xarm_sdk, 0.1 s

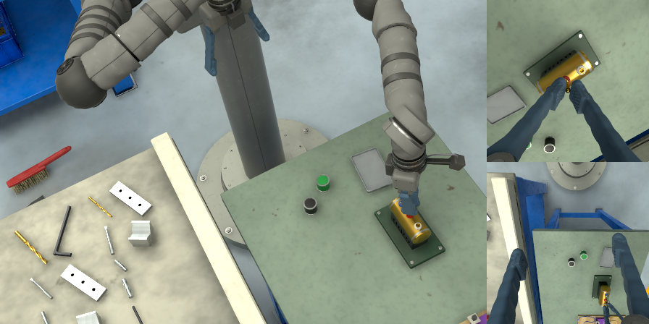R 327 -94 353, 0 0 -100, -12 99 0, 124. L 739 69 131, 11 -2 -99, 67 -73 9, 7. Camera 1352 -406 1575, -53 13 -84, 47 87 -16
right.set_servo_cartesian([326.8, -94.1, 353.1, 179.9, -0.1, -173.1])
right.set_gripper_position(850)
left.set_servo_cartesian([739.5, 68.9, 131.3, 174.6, -3.8, 43.0])
left.set_gripper_position(47)

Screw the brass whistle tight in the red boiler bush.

right.set_servo_cartesian([326.8, -94.0, 353.1, 179.9, -0.1, -173.1])
left.set_servo_cartesian([739.3, 68.9, 131.4, 178.0, -6.2, 6.6])
left.set_gripper_position(48)
